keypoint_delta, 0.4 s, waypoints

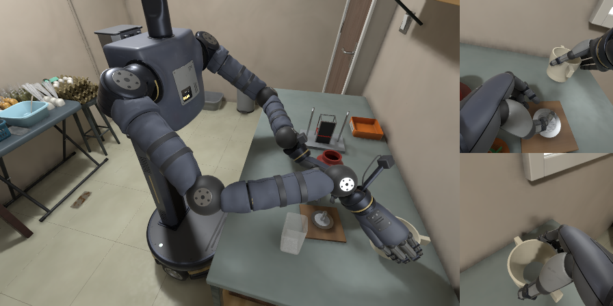R 410 510 290, 61 77 21, 33 0 -94, 86, tips 14 -3 125, 21 100 126, 5 95 126, -12 94 121, -27 94 107. L 282 533 419, -1 65 -76, -100 0 1, 15, tips 15 -26 124, 15 -68 126, 6 -43 74, -10 -40 66, -22 -39 60. Base. Camera 1428, -1 64 77, 100 2 0

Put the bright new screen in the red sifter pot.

R500500500505499486495499514t502527502i498483503m500488499l499501500 L494520480508500500492500500t500494498i501508498m500500498r500500498l500500500 B500500500
